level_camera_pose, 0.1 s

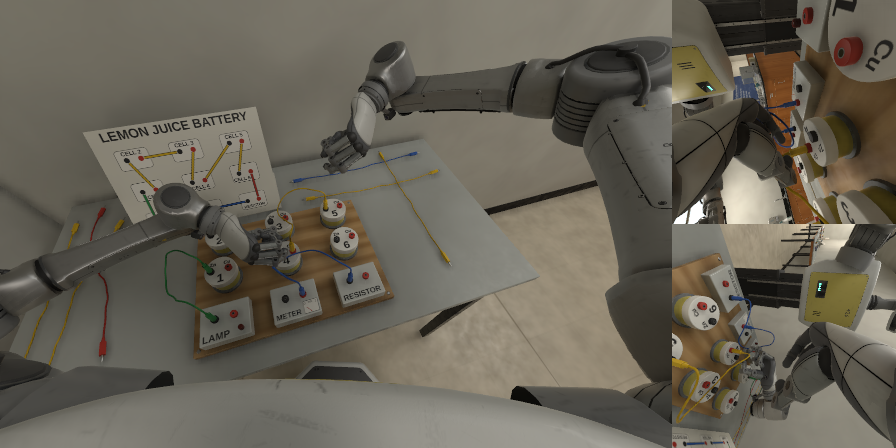R -26 344 418, -82 56 -12, 15 1 -99, 11, tips 17 31 122, 18 70 124, 7 47 80, -11 43 71. L -126 501 304, 77 50 39, -45 0 89, 11, tips 17 -31 122, 18 -70 124, 6 -47 80, -11 -43 71. Base. Camera 616, 0 81 59, 100 0 0
R493586354418556488515501401011t500500500i500500500m500500500r500500500 L468625326577550539455500589011t500500500i500500500m500500500r500500500 B500500500

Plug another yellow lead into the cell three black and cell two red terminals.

Rr500500499 L464615325577550539455500589011i500501500
